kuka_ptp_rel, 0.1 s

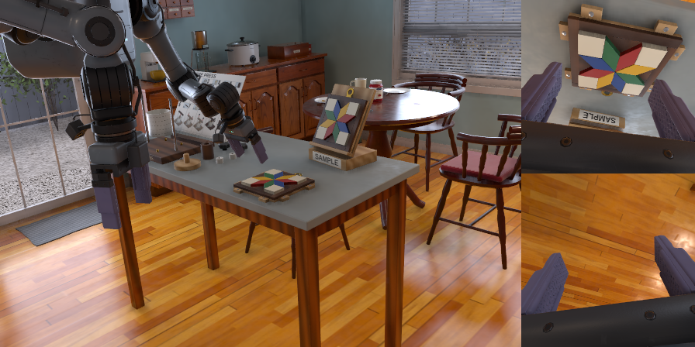R joints -32 107 14 119 -67 4 127, 356 -448 280, 0 0 -100, 0 100 0, 94. L joints 0 40 -44 125 21 -103 88, 347 257 146, 21 35 -91, -86 51 0, 94. Torso joints 689. Base. Camera 806 -1134 607, -28 90 -34, 96 27 -7

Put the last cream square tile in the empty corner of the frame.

END
